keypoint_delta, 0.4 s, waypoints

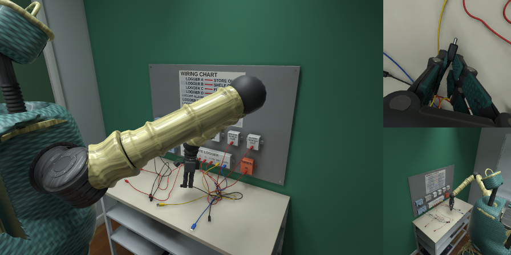R -35 660 973, -11 99 -1, -5 0 100, 12. Camera 766, -1 34 94, 100 2 0

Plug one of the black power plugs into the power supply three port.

R445490574487499527520499507
